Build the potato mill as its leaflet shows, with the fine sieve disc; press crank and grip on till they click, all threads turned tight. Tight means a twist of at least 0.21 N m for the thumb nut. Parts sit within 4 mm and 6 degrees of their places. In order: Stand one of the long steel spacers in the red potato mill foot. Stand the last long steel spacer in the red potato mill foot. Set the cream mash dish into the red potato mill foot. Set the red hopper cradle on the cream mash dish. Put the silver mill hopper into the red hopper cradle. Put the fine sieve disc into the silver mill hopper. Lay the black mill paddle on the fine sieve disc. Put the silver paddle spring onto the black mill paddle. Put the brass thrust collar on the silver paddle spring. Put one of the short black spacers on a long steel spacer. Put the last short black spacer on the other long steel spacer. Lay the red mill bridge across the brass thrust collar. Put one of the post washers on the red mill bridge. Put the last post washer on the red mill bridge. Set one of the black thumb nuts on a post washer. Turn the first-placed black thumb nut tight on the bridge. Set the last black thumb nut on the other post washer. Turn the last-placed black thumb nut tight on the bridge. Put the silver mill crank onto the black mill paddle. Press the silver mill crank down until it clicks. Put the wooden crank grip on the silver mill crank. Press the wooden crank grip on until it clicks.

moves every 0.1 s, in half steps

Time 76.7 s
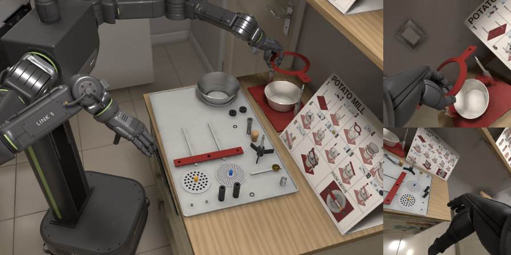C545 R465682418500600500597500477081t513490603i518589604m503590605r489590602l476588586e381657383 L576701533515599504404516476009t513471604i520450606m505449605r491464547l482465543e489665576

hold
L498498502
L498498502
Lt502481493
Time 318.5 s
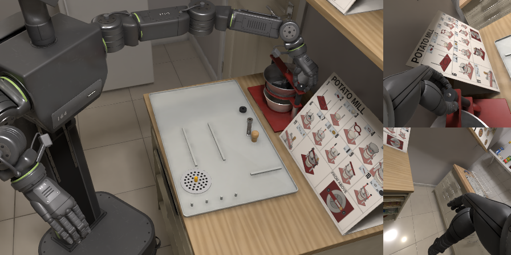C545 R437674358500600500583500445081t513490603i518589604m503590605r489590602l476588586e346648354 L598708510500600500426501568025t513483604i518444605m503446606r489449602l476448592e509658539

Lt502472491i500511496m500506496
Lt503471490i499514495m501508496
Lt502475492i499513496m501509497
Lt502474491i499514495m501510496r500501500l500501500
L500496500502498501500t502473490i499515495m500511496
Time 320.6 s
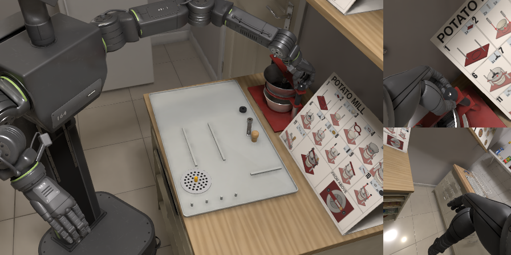C545 R437674358500600500584500445081t513490603i518589604m503590605r489590602l476588586e346648354 L598708511500600500403500476020t510479604i517446605m503448605r490450602l476449592e509650540

L499498498500456500500
L499498498500456500500
L499498498500456500500
L501498498500454500500
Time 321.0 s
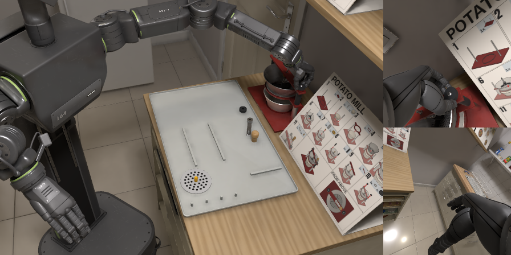C545 R437674358500600500584500445081t513490603i518589604m503590605r489590602l476588586e346648354 L598708511501600500413501450020t512479604i517445605m504448605r490450602l476449592e511650535

L501498498499454502500
L501498498499458502500e514500448
L501498498500472500500
L501498498500486500500
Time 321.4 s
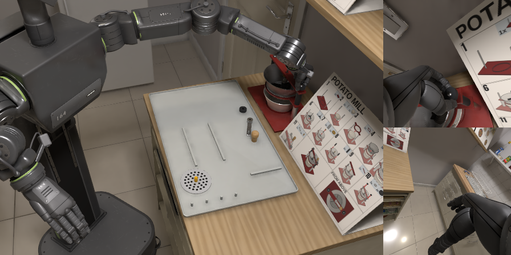C545 R437674358500600500584500445081t513490603i518589604m503590605r489590602l476588586e346648354 L598708511500600500428500430020t512479604i517445605m504448605r490450602l476449592e513650528

hold
L501498498
hold
L500500500500500500500
hold
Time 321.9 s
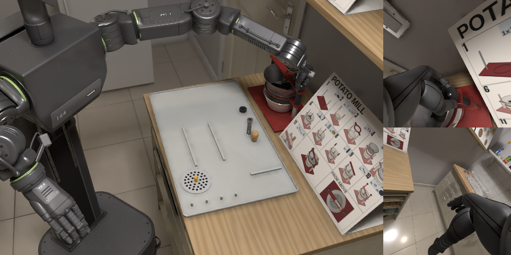C545 R437674358500600500584500445081t513490603i518589604m503590605r489590602l476588586e346648354 L598708511500600500430501429020t512479604i517445605m504448605r490450602l476449592e513650527

Lt510472489m500506498
hold
Lt508476491i500513495m500505498
Lt502489497i500506498m500502499
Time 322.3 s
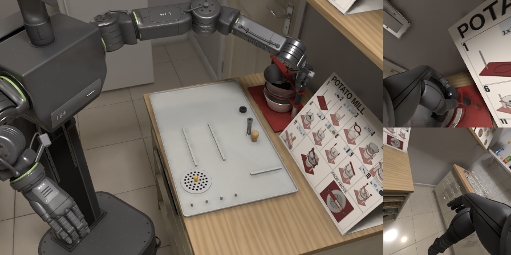C545 R437674358500600500584500445081t513490603i518589604m503590605r489590602l476588586e346648354 L598708511501600501430501429020t515479604i517445605m503449605r490450602l476449592e513650527

Lt498500500i500499500m500499500
Lt498501500m501498500r500499500l500499500
Lt499501500i500498500m501497500r500497500l500497500
Lt500501500i500498500m501497500r500496500l500496500
